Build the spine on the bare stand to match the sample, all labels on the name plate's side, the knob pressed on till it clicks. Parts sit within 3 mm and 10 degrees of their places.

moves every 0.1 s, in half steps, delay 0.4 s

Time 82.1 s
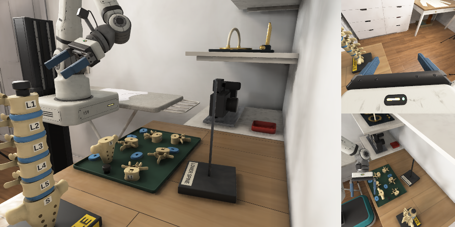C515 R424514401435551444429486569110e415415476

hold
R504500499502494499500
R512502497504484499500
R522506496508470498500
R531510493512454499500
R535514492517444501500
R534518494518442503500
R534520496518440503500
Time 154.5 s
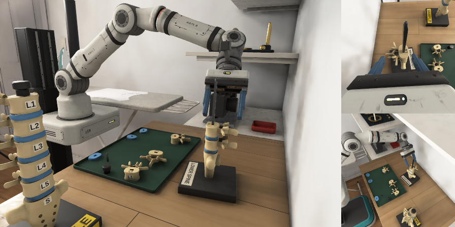C515 R534538387476576439407500536067e466472461

R408518585504564499500
R413524579504564499500
R416526576504564499500
R417528574504564499500
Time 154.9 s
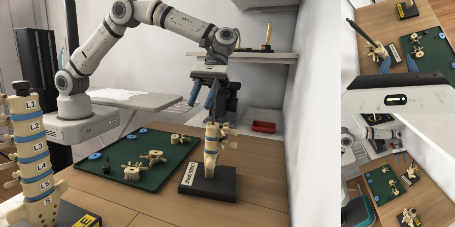C515 R520538403459576450423500564042e463466465

R419530573501564498500
R419532573501564498500
R421536573501564498500
R421540573501564498500
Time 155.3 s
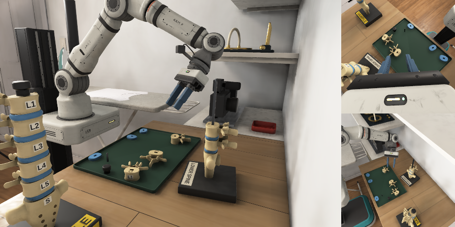C515 R502543419443578475459500591042e458460468

R421546573501564498500
R419554573501562498500
R422560568501560498500
R435564556501550498500
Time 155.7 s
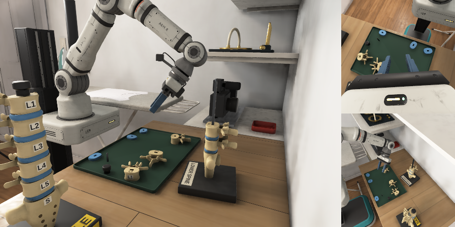C515 R485550434439579502504500600042e451454468

R453564541499540498500
R476554524499524498500
R490538509499510498500
R499518502
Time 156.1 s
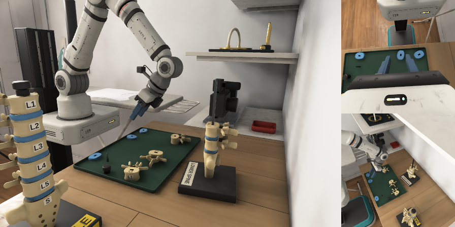C515 R468561449447580527546500589042e443450467

R500506500500502500500
hold
hold
R499510498500504500500
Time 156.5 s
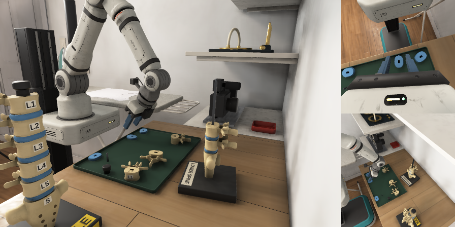C515 R464571453452581535558500581042e443450464

R498524499500508500500
R498536501500508500500
R500540500
R500534500
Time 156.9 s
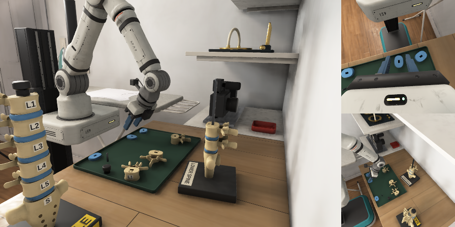C515 R464572453452581535559500581042e443451464

R502524499500500500497
R500512500
hold
R500500500500500500497
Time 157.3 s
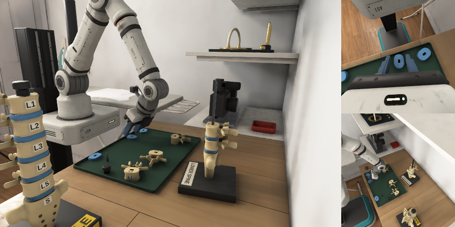C515 R463579453454581537563500578042e446454460

hold
R500500500500500500497
hold
R500500500499500498497
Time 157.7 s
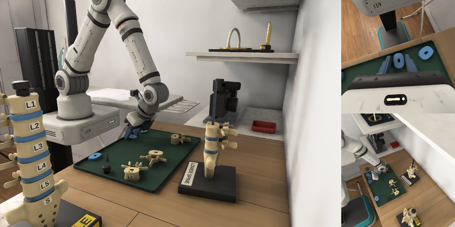C515 R464582453454580537563500578036e448456459

hold
R500500500500500500497
hold
hold
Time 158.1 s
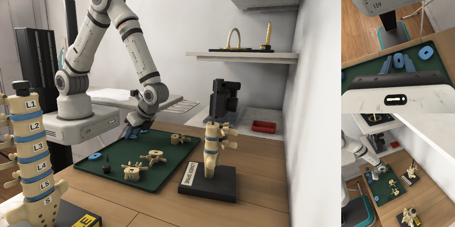C515 R464582453454581537563500578030e448456459

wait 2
R500476500
R500454500499502498500
R507444496494516487500
R516446491489532476500
